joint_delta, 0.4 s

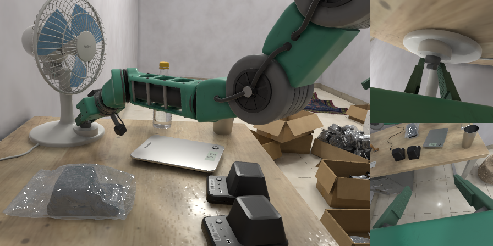R joints -4 -21 82 35 99 -131 135, 424 -20 953, -23 75 -62, 96 28 -2, 104. L joints 51 10 8 67 4 -36 16, 425 774 791, 48 66 -58, -81 59 0, 30. Torso joints 317. Base. Camera -388 409 1085, 95 8 -32, 11 -99 6

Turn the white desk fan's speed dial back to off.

R501499501500501499500500 L430543479466198392961497 B500500500
